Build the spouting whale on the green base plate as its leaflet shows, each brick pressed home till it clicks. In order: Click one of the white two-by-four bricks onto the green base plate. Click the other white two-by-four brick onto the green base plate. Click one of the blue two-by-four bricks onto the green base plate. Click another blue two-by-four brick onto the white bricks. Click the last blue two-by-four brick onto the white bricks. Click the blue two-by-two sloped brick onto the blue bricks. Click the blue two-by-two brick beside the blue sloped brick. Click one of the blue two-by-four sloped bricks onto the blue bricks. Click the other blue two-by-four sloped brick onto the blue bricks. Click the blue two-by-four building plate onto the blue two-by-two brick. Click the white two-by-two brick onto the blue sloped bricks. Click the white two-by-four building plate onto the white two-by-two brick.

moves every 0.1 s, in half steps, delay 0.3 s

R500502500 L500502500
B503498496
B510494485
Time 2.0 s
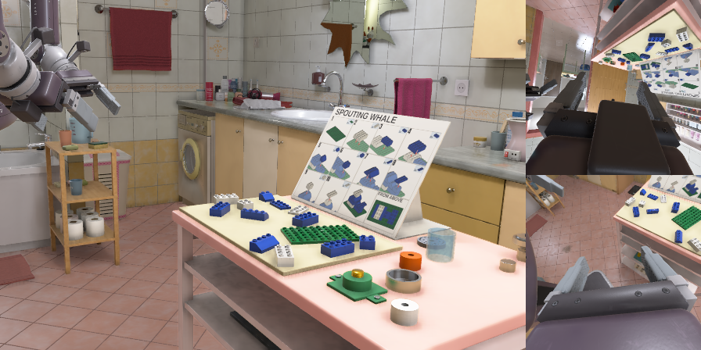C512 R413529489523558578597495475094e393428450 L404531566570558459552497585094e358429587

B520487471
B530480457
B539475446
B544471437
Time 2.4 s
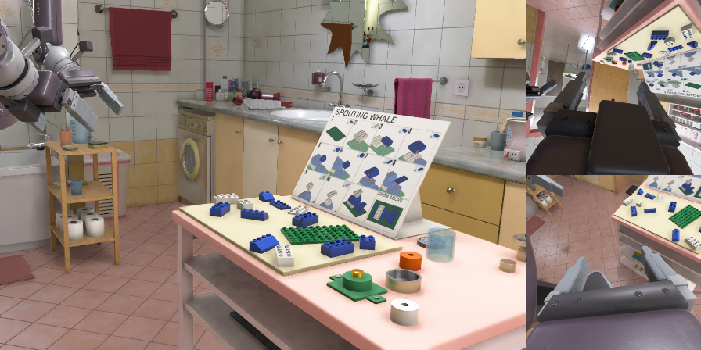C512 R415529487525558577596495473094e394428449 L407530564569558457555497584094e361429586

B548467430
B549466427
B550466427
B547467431
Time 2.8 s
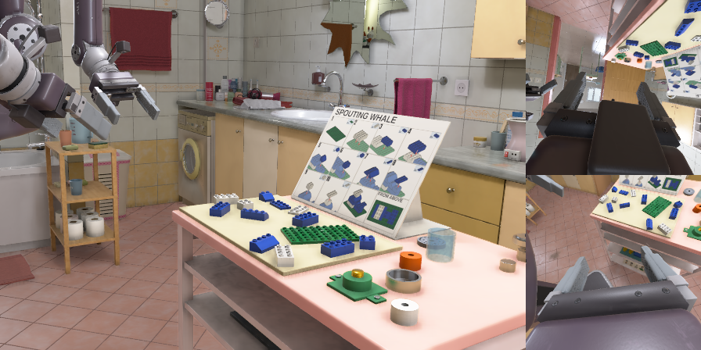C512 R426529469536558573591495459094e399428434 L430531547562558448566497575094e389429575

B543471438
B537475446
B529481457
B520487471
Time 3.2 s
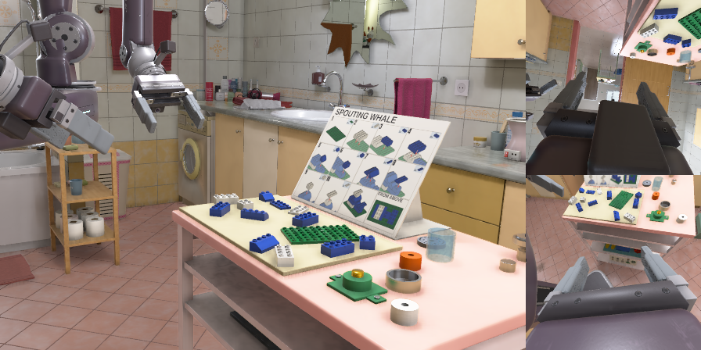C512 R437529440551558564580496440094e403428412 L458531515549559436581497559094e423429552

B510494486
hold
L496500507
hold
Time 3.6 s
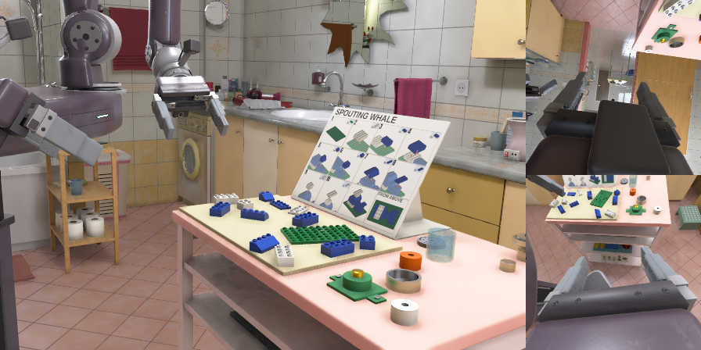C512 R441529421558558557572496430094e403428398 L471531493540559430588497548094e441429535

hold
R501502498
hold
hold
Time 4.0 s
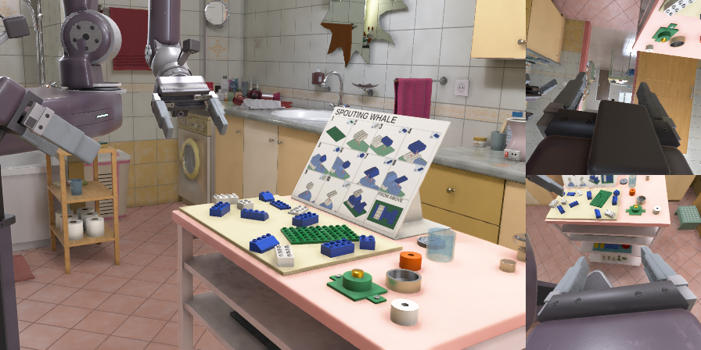C512 R440529422559558556571495430094e403428398 L471531493540558429588497547094e442429534

L511508516508498498486
L526516533518498495500
L542524553526498493500
L553528574534496491500
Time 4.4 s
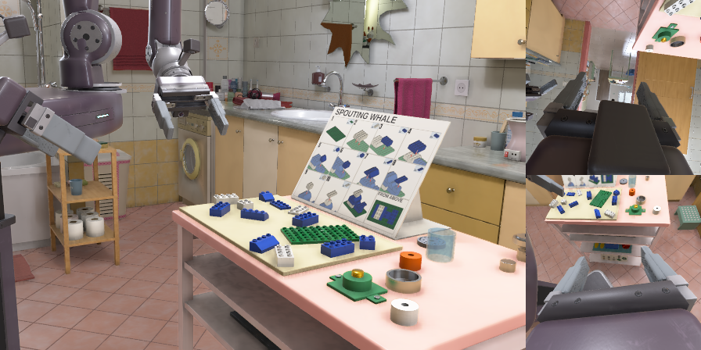C512 R440529421559558556571495430094e403428398 L471531493540559430588496547094e442429534

L561532598543494492500e504492517
L562532615551492494500e509494515
L556530628553492498500e506496516
L547524634553494503500e499498516
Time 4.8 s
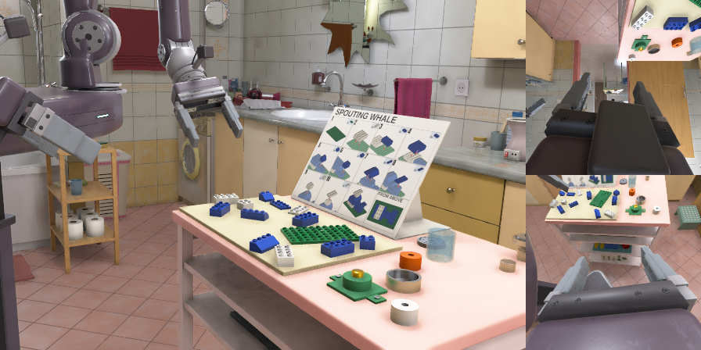C512 R440529421559558556571495430094e403428398 L479535503544568441587484547080e442428536

L536516637551494506500e499500516
L526510638548492509500e503500518
L515506640545492515500
L505502638544492521500
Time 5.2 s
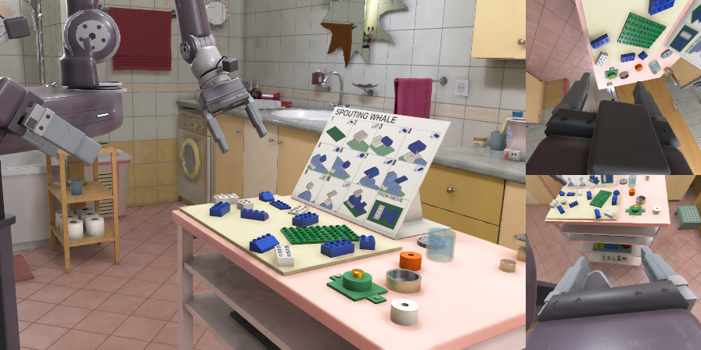C512 R440529421559558556571495430094e403428397 L492541533546585475585466540080e444428540

L492496635540492523500
L484492630536492525500
L475488617531492527500
L471488602526492526500
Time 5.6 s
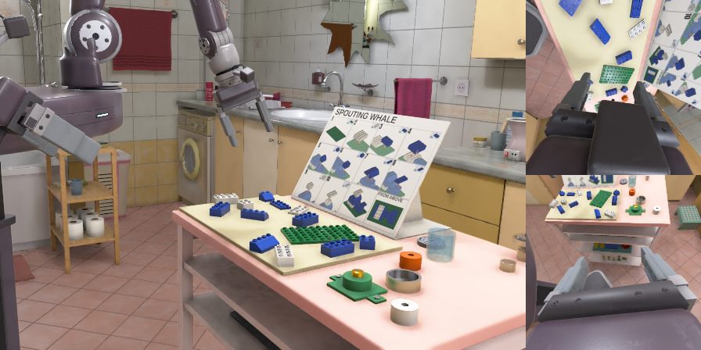C512 R440529421559558556571495430094e403428397 L494543558538593501587464533080e446427546

L461486596522492528500
L449480595517492532500
L445478586513492532500
L448480571510492530500
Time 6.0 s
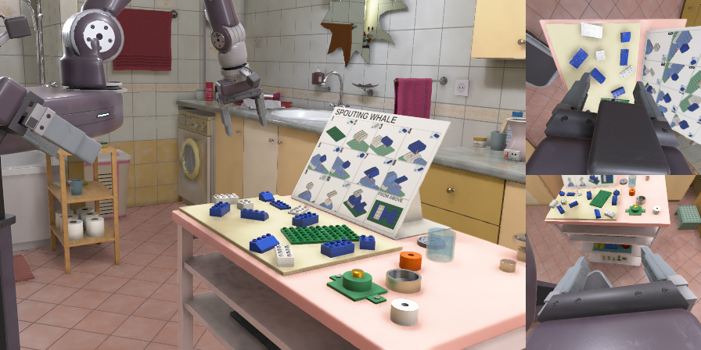C512 R441529422559558556571495430094e403428397 L488540585517595525592476531080e453424555

L457482556507492526500
L466486538504494519500
L479492522502496511500
L489496510
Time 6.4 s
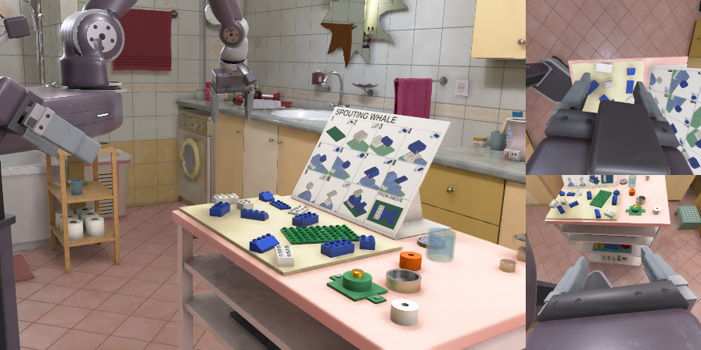C512 R440529421559558556571495430094e403428397 L478536602495594532594494534080e451425560

hold
hold
hold
hold
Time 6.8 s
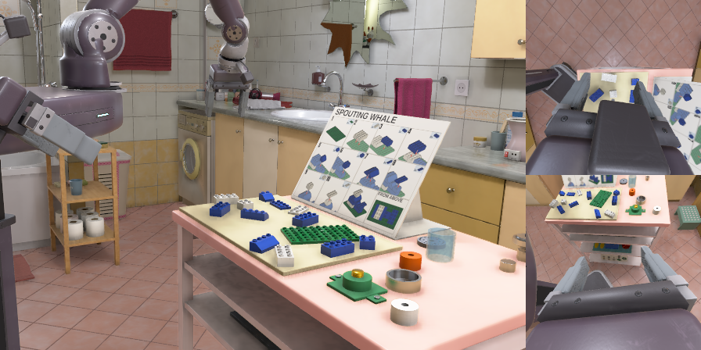C512 R440529421559558556571495430094e403428398 L474534606487593533593500537080e450425562

hold
L500504500
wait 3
R500504500e498504503 L498504499e498504499
R500512500e498512503 L498512499e498512499
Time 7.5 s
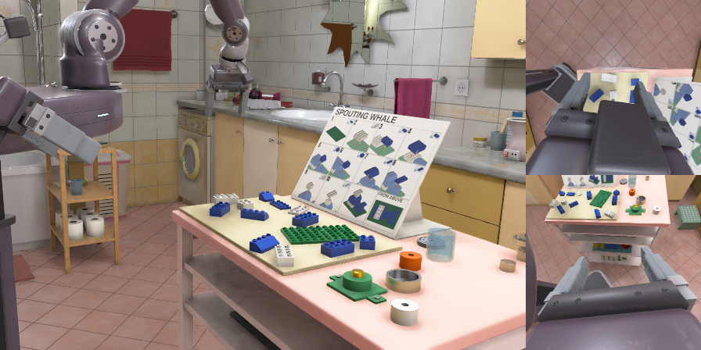C512 R440529421559558556571495430094e403428398 L474534606487593533593500537080e451425562

R498524499e499522502 L498524499e498524499
R498536499e500534500 L500534500e500534500
R500546500e502542497 L500544500e503542502
R500552500e505550489 L500554500e507546504
R500548500e502546494 L500550500e505546503
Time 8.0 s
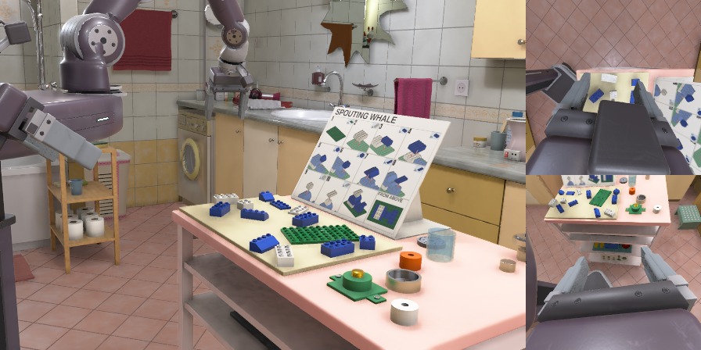C512 R440532421559558556571495430094e403430398 L474537606487593533593500537080e450428562

R500544500e500542500 L500542500e500542500
R498542499e499540502 L497540501e498540499
R497542501e500542500 L497542501e500542500
R500544500e500542500 L500544500e502542501
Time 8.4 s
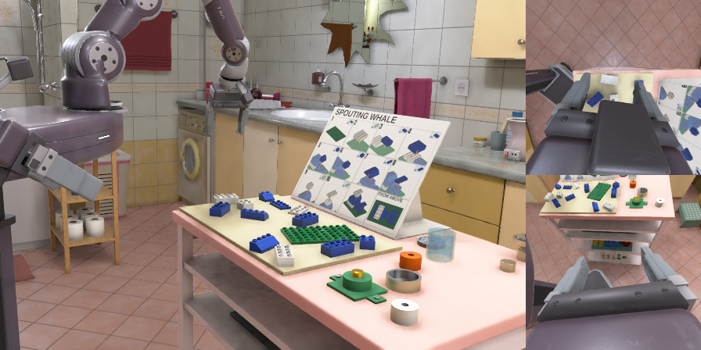C512 R440541421559558556571496430094e404440396 L474546606487593533593500537080e451438562

R500542500e500540500 L501542498e501540498
R500542500e500540500 L500542500e500540500
R498540499e499538502 L498538499e498540499
R498540499e499538502 L498540499e498540499
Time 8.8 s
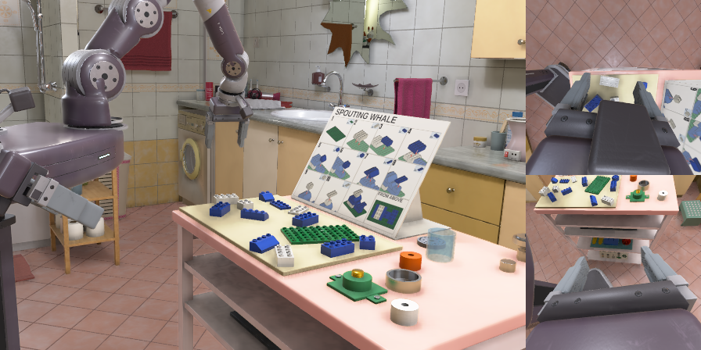C512 R440551421559558556571495430094e404449396 L474556606487593533593500537080e451447562

R500544500e500542500 L500544500e500542500
R500544500e499542502 L500544500e500542500
R500542500e499540502 L500542500e500542500
R498542499e500540500 L498540499e500540500
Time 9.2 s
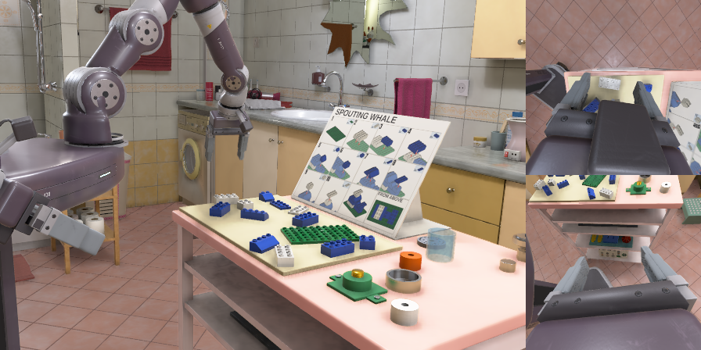C512 R440558421559558556571495430094e404458396 L474564606487593533593500537080e451455562

R498540499e500538500 L498540499e500540500
R500538500e498536503 L500538500e498538499
R499532502e496532510 L499532502e495536497
R500522500e496522510 L499522502e493526496
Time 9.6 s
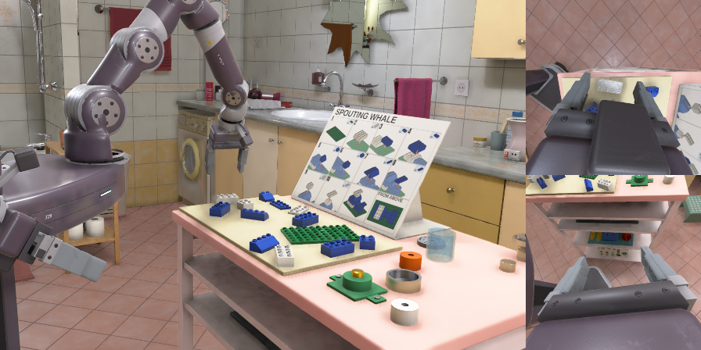C512 R440568421559558556571495430094e404467396 L474574606487593533593500537080e451464562

hold
hold
hold
hold
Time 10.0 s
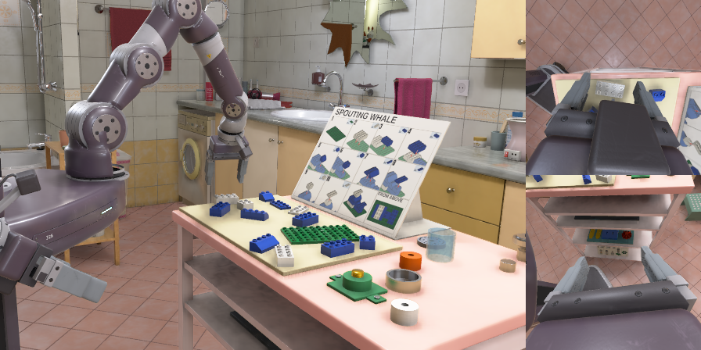C512 R440575422559558556571495430094e403473398 L474580606487593533593500537080e450471562

hold
L503506488
L507512478
L506530480
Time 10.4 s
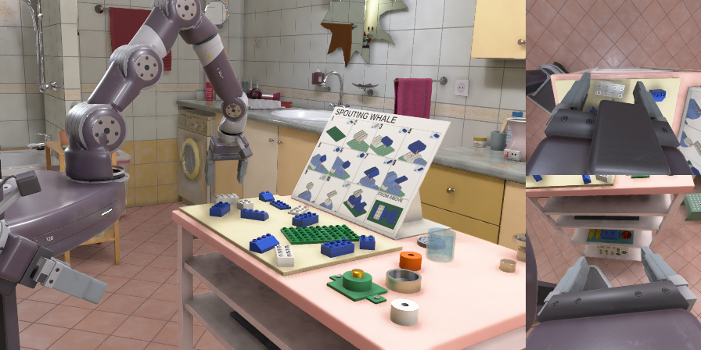C512 R441575421559558556571495430094e403474398 L474580606487593533593500537080e450472562

L502546489499502502500
L502546497
L500534500
L498520499
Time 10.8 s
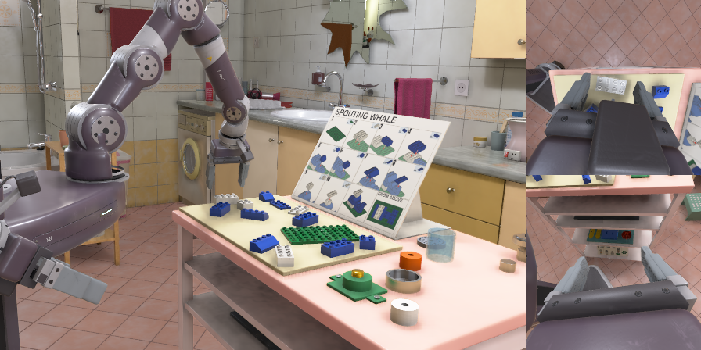C512 R441575421559558556571495430094e403474398 L475582603487593534593500537080e452473561

L498510499
L500506500
hold
hold
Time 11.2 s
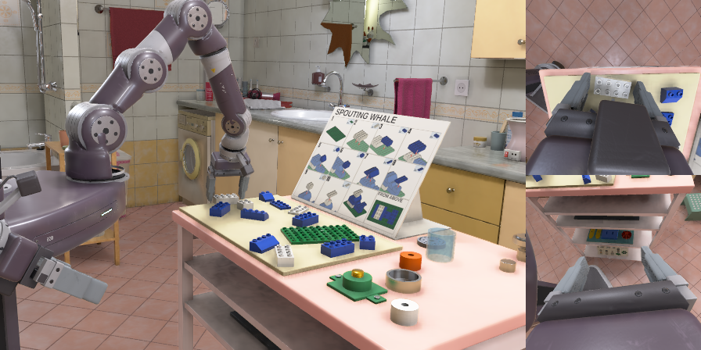C512 R441575421559558556571495430094e403474398 L475590603486593533593501536080e456477564

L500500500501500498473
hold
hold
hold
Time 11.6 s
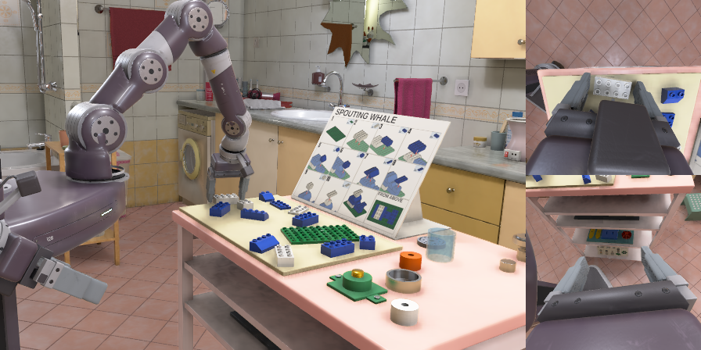C512 R441575421559558556571495430094e403474398 L475591603487593533593501536080e457477564

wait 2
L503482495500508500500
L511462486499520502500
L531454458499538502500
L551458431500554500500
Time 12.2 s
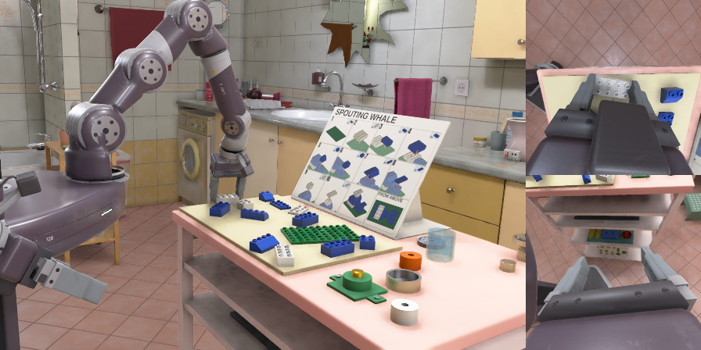C512 R441575421559558556571495430094e403474398 L475591603487593533593500536062e457477564

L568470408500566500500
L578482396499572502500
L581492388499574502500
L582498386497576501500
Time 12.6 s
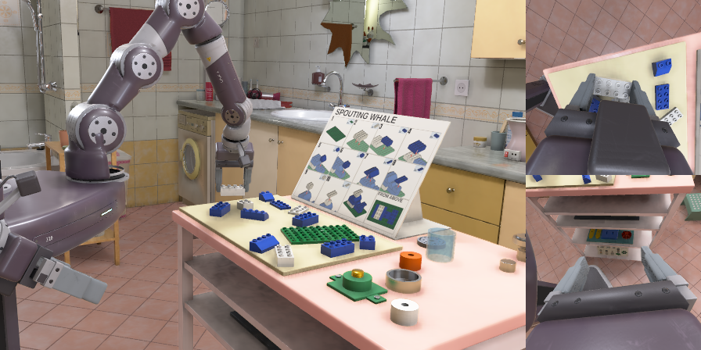C512 R441575421559558556571495430094e403474398 L480583597494593536599500516063e453470555

L580502385497576501500
L579506382497574501500
L579510382498576499500
L576514385498574499500
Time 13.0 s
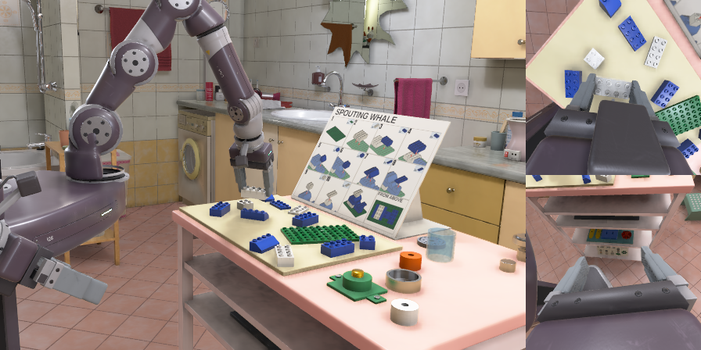C512 R441575421559558556571495430094e403474398 L496579575512593535593501464062e454468542

L565518397497566501500
L556524412497558501500
L539528439497544498500
L521528466497528498500
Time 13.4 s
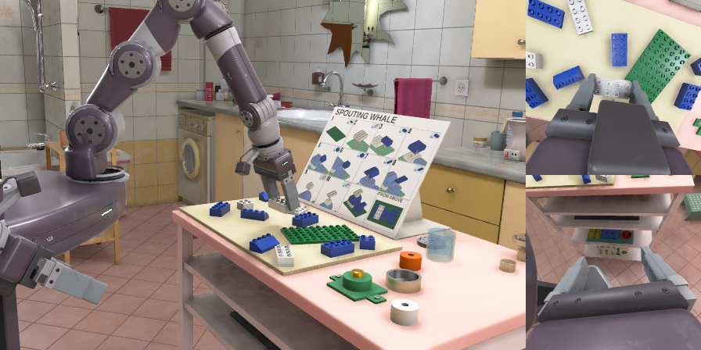C512 R441575421559558556571495430094e403474398 L515580547529593521554502416062e459470533

L509518486498514499500
L500508496
R497502501
L500502500
